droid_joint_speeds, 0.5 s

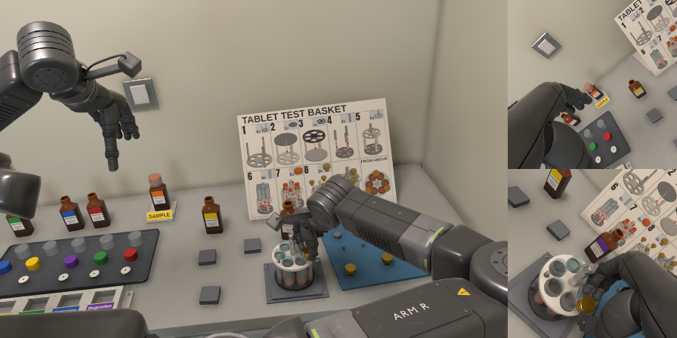R joints 101 77 -106 114 72 -49 28, 463 -332 109, 0 0 -100, 96 27 0, 22, tips 15 28 124, 24 65 125, 6 65 125, -10 40 62, -22 40 56. L joints 113 12 -64 92 74 -112 74, 437 -12 407, 0 0 -100, -100 0 0, 96, tips 15 12 123, 21 -106 124, 4 -106 125, -13 -107 122, -28 -104 102. Torso joints 303. Base. Camera -198 -300 721, 85 8 -51, 2 -99 -11

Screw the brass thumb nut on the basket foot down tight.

[-0.07, -0.17, 0.07, 0.19, -0.63, -0.62, 1.44, 0.98, 0.003, 0.046, -0.018, -0.005, -0.021, -0.007, 0.000, -0.021, -0.009, 0.000, 0.000, -0.009, 0.001, 0.002, -0.010, 0.00, 0.00, 0.00, 0.00, 0.00, 0.00, 0.00, 0.00, 0.000, 0.000, 0.000, 0.000, 0.000, 0.000, 0.000, 0.000, 0.000, 0.000, 0.000, 0.000, 0.000, 0.000, 0.000, 0.000, 0.000, 0.000, 0.000]
